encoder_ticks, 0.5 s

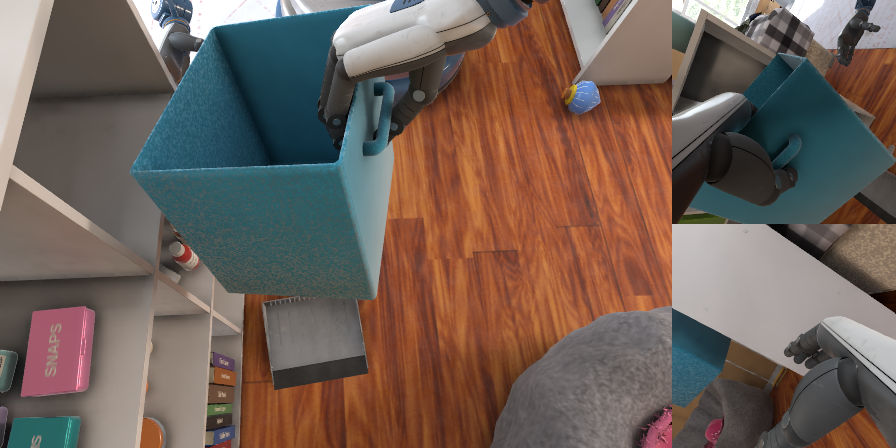R joints 13 32 -49 81 -14 34 139, 605 1 380, -13 99 10, 99 13 -6, 136, tips 21 -15 175, 30 148 177, 6 149 178, -18 150 173, -40 147 146. L joints 51 83 -40 108 -79 63 130, 660 509 741, 31 15 -94, -43 90 0, 0, tips 22 -56 175, 30 -78 176, 6 -77 177, -18 -76 172, -39 -81 155. Torso joints 20. Camera 909 678 1195, -27 -25 -93, -68 74 0
2199,2409,1487,2969,1891,2431,3635,136,21,-15,175,30,148,177,6,149,178,-18,150,173,-40,147,146,2628,2994,1596,3282,1149,2764,3529,0,22,-56,175,30,-78,176,6,-77,177,-18,-76,172,-39,-81,155,20

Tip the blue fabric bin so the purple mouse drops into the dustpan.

2199,2409,1487,2969,1892,2431,3634,136,21,-15,175,30,148,177,6,149,178,-18,150,173,-40,147,146,2559,2994,1557,3253,1077,2703,3273,0,21,-67,172,29,-72,174,6,-75,175,-17,-74,171,-39,-79,155,21
